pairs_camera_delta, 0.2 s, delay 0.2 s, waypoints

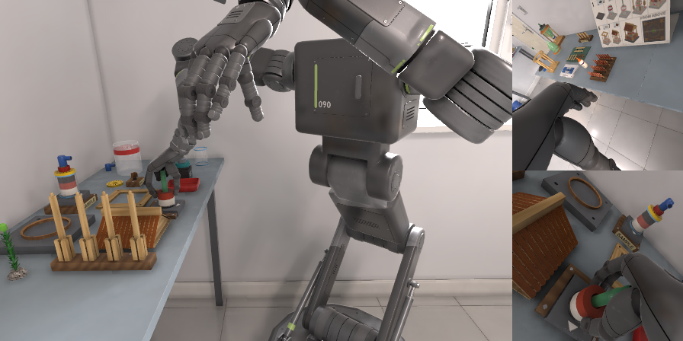R -272 64 978, 3 94 34, -100 4 -3, 43, tips 14 15 125, 24 72 125, 6 72 126, -10 43 56, -22 41 51. L -37 -65 419, 4 95 31, 66 -26 70, 96, tips 15 12 123, 21 -106 124, 4 -106 125, -13 -107 122, -28 -104 102. Base. Camera 419, -3 -95 -31

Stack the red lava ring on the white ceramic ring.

R: position x=-1 y=-38 z=-12 grip=+14 thumb thumb_x=+0 thumb_y=-8 thumb_z=+0 index index_x=+0 index_y=+10 index_z=+0 middle middle_x=+0 middle_y=+11 middle_z=+0 ring ring_x=+0 ring_y=-1 ring_z=+2 little little_x=+0 little_y=-2 little_z=+2 | L: position x=+0 y=+0 z=+0 rotation rx=-0.1 ry=+0.0 rz=+0.0 | base forward=+0 left=+0 turn_left=+0.0
